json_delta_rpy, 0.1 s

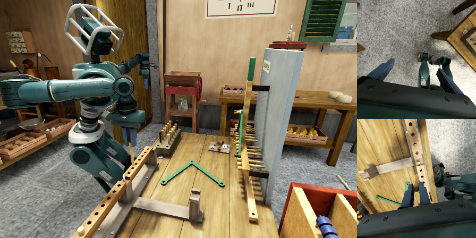R 188 -505 246, 0 1 -100, -88 48 0, 14. L 298 280 294, 0 0 -100, 0 -100 0, 110. Base. Camera 223 -1120 571, 21 91 -37, 97 -23 -1

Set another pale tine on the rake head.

{"right": {"position": {"x": -13.9, "y": -19.9, "z": -0.2}, "grip": 0.00}}
